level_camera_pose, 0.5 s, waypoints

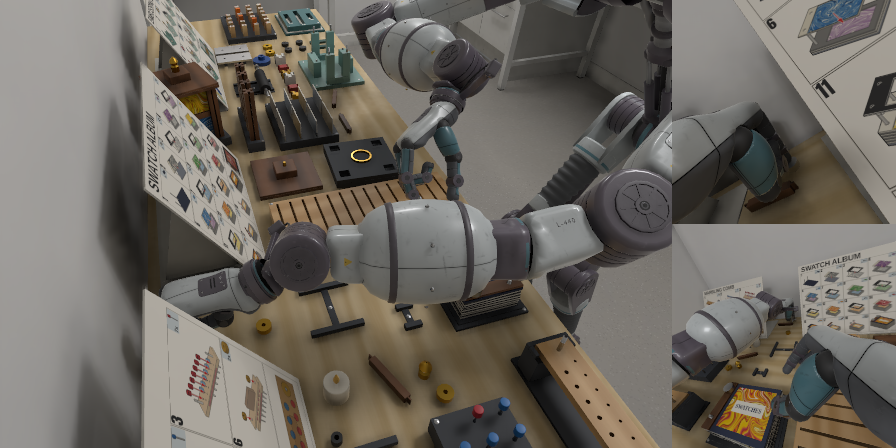R 170 525 650, 20 71 -67, -96 0 -28, 27, tips 21 25 153, 22 90 154, 8 54 93. L -245 624 415, -40 91 -12, 87 42 26, 0, tips 29 -55 100, 26 -60 154, 9 -54 93. Base. Camera 650, 0 67 74, 100 1 0
R543631412520571433404500472027t500500500i500500500m500500500 L439656354460591488587542526000t500500500i500500500m500500500 B500500500

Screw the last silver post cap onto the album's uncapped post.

R542631412520571432404500472026t500501500 L441657363460591488587541526000i500503499m500500499 B499500500
